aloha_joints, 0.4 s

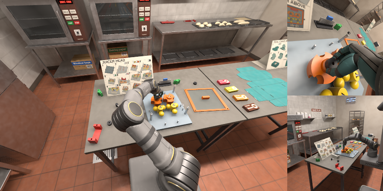R joints -50 57 -67 98 32 37 45, 545 -71 94, -1 3 -100, 46 -89 -3, 23, tips 13 20 105, 18 56 105, 3 54 105. Torso joints 590. Base. Head -12 47. Camera 18 144 712, 67 -14 -73, -20 -98 0
[-0.869, 1.000, -1.175, 1.712, 0.560, 0.652, 0.778, 0.29, 0.013, 0.020, 0.105, 0.018, 0.056, 0.105, 0.003, 0.054, 0.105, 0.590, 0.000, 0.000, 0.000, -0.202, 0.819]

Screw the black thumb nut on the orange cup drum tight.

[-0.574, 1.356, -1.286, 1.002, 0.604, 1.586, 1.782, 0.10, 0.015, 0.033, 0.101, 0.017, 0.046, 0.102, 0.004, 0.052, 0.104, 0.591, 0.000, 0.000, 0.000, -0.202, 0.819]
